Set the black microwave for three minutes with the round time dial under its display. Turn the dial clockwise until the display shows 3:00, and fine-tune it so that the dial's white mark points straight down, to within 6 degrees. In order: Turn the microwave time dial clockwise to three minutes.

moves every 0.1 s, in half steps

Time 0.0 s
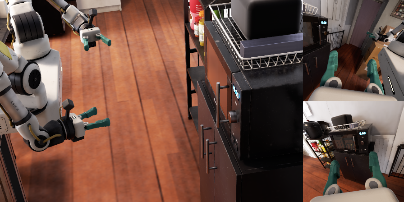C534 R444712551585507552553490416072e371636535 L432710660542508409410493458072e351657722

hold
R514498494502502498500
R534496486504504496500
R564494478510506494500
R592494470514508492500
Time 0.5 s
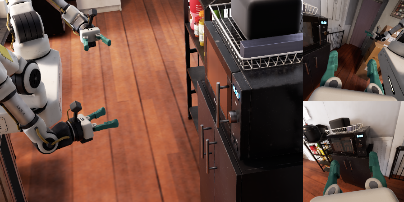C534 R453711548587502550550492414072e373639531 L432710660542508409410494458072e351657722

R612494472520510490500
R618496478524512492500e540568440
R618500488528514494500
R616506500532514496500
R612516516534514500500
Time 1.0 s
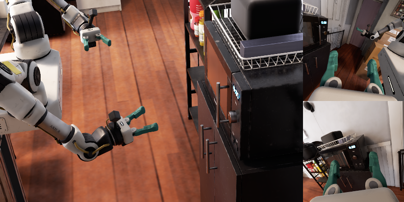C534 R483711544590486541542510410072e385656517 L432710660542508409410493458072e351657722

R606526528536516504500
R596534542538514508500e598552498
R586544554538514512500e612536518
R578552564536512516500e612532532
R574558570534512518500e602544536
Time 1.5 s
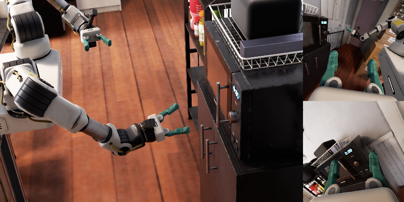C534 R506722557595483526531541414072e409670517 L432711660542508409410493458072e351657722

R570560574530510518500e592548540
R566560576528510518500e590542552
R564562576526508518500e592534568
R566562578524508520500e592520586
R566560574520506518500e584516596
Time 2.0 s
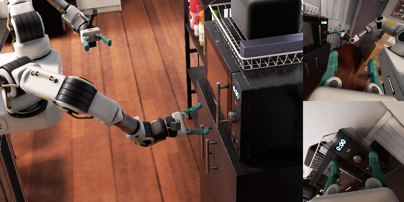C534 R524738575598492517518563425072e432680532 L432711660542508409410493458072e351657722

R562556570516506518500e572518598
R552542556512506514500e552510586
R538530542510504512500e536508568
R520516524e520502544
hold
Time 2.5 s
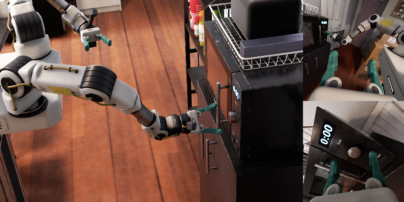C534 R534746586599499515511571430072e444683551 L432711660542508409410493458072e351657722

R500500502
hold
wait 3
R498496498
hold
R498496498
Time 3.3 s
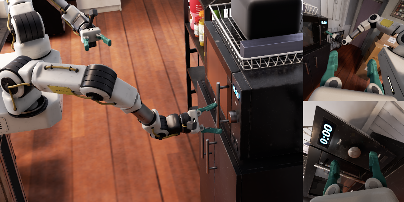C534 R534746586599500514510571430072e444683552 L432711660542508409410493458072e351657722

hold
hold
R500498498500500500480
R516500500500502500500
R534502504
R544502506
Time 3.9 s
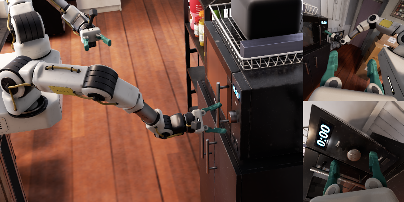C534 R539747587599500514510571430072e445685553 L432711660542508409410493458072e351657722

R544502506
R534500504
R520500502
R508498500
hold
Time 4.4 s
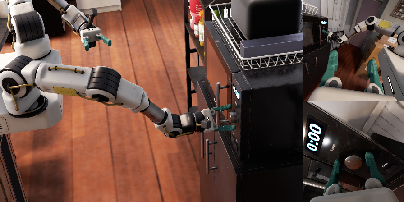C534 R546747588599500513510571430052e447688557 L432711660542508409410493458072e351657722

hold
R498498500502500500460
R498498500502500500460
R498498498500500500460
hold
R498498498504500502500
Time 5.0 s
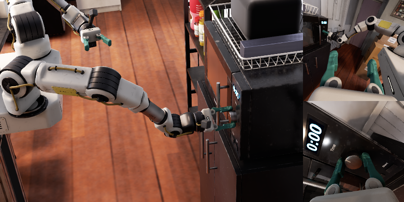C534 R545747588599500514510571430040e447688557 L432711660542508409410493458072e351657722

R498498498528500504500e496512488
R498498498556500508500
R498498498584502512500e488526468
R498498498602502514500
R498498498612500516500
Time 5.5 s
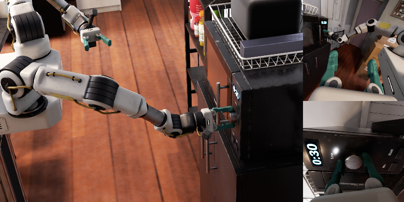C534 R545747588599500513503597476040e445693552 L432711660542508409410493458072e351657722

R498498498614500516500e482542466
R498498498616500516500
R498498498614500514500
R498498498614502514500e478546478
R498498498614502514500
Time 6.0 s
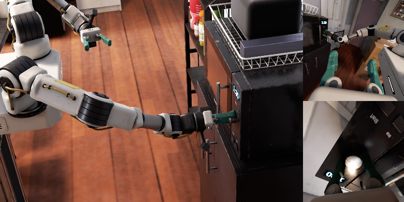C534 R545747588599500514490574567040e440703544 L432711660542508409410493458072e351657722

R498498498616502514500
R498498498614500514500e474552488
R498498498614502514500
R498498498612502514500
R498498498610502514500e474550502
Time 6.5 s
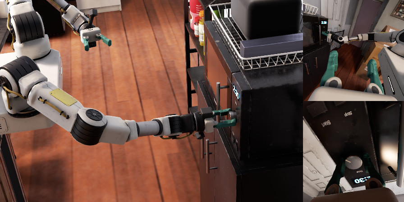C534 R545747588599500514486482597040e434715542 L432711660542508409410493458072e351657722

R498498498598502514500
R498498498578502510500
R498498498554502506500
R500498498528500504500
R500498498510500502500
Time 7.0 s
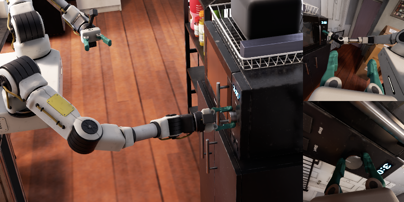C534 R545747588599500514490429570040e430723543 L432711660542508409410493458072e351657722

hold
hold
R500498498500500500512
hold
hold
hold
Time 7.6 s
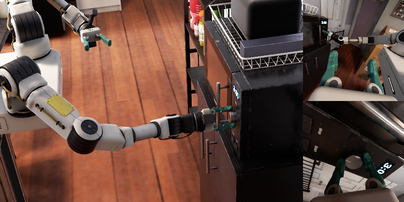C534 R546747588599500514491428569049e430723543 L432711660542508409410493458072e351657722

hold
hold
R492498498500500500520
R474498496e482512486
R454498494
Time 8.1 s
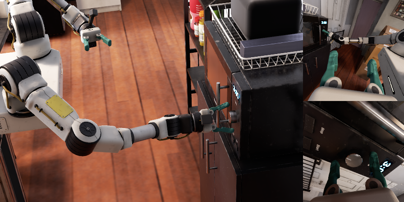C534 R543747587599501514491428569072e428723542 L432711660542508409410493458072e351657722

R424498490
R404498486
R402498486
R418496490e440510462
R450498494
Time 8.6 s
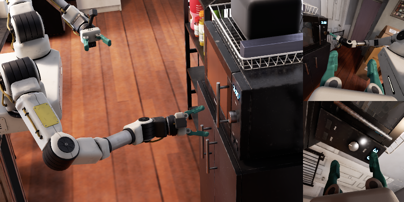C534 R522747584599501514491428569072e413726529 L432711660542508409410493458072e351657722

R480498498
hold
hold
hold
hold
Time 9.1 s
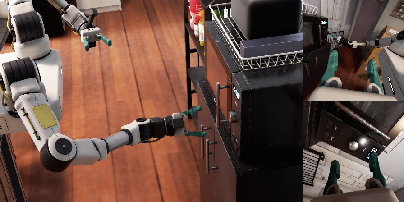C534 R521747584599500514491428569072e411726528 L432711660542508409410493458072e351657722

hold
hold
hold
hold
hold
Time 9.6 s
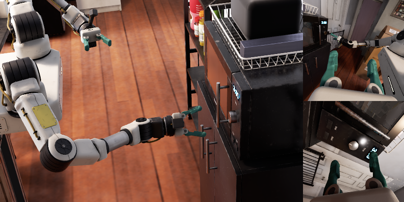C534 R521747584599500514491428569072e411726529 L432711660542508409410493458072e351657722

done
